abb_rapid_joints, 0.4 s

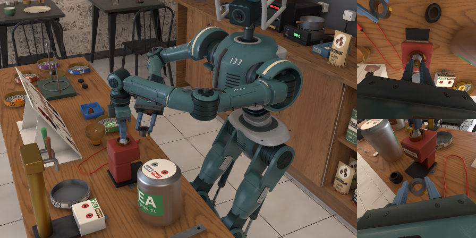R joints 42 61 -63 133 -138 41 27, 418 -100 127, 53 61 -58, 75 -66 -1, 42. L joints 91 5 -85 62 -91 95 -135, 543 -3 189, 0 -1 -100, 21 98 -1, 17. Torso joints 387. Base. Camera 961 1170 934, -42 -77 -49, -88 47 1
T_ROB_R: MoveAbsJ [42.4,61.5,-63.5,132.9,-137.7,40.8,27.2], vmax, fine, tool0;
T_ROB_R: g_MoveTo 42.3;
T_ROB_L: MoveAbsJ [91.4,5.1,-85.2,61.5,-91.0,94.8,-135.4], vmax, fine, tool0;
T_ROB_L: g_MoveTo 16.9;
Set_torso [386.9];
Set_base [0.0,0.0,0.0];

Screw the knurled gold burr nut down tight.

T_ROB_R: g_MoveTo 32.7;
T_ROB_L: MoveAbsJ [91.4,5.1,-85.3,61.5,-90.9,94.7,-148.3], vmax, fine, tool0;
T_ROB_L: g_MoveTo 0.0;
Set_base [-0.1,-0.1,0.0];
